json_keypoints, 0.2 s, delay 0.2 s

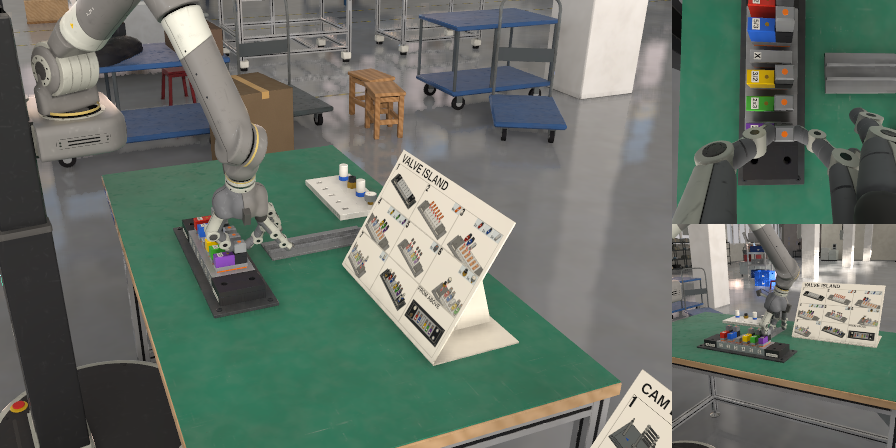R 304 -397 102, 8 36 -93, 99 -15 2, 19, tips 0 -22 174, 30 94 176, 0 20 178, -30 103 173. Base. Camera -183 -1741 809, 43 80 -42, 88 -47 0
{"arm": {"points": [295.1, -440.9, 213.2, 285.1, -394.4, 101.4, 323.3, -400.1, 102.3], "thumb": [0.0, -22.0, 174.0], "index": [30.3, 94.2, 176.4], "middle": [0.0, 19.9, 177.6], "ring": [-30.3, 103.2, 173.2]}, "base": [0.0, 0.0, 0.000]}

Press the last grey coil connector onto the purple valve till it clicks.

{"arm": {"points": [294.3, -440.4, 208.2, 292.4, -395.5, 96.4, 315.9, -398.9, 97.1], "thumb": [0.0, 4.2, 161.9], "index": [30.3, 94.8, 175.6], "middle": [0.0, -23.2, 152.6], "ring": [-30.3, 108.1, 169.9]}, "base": [0.2, 0.0, 0.000]}
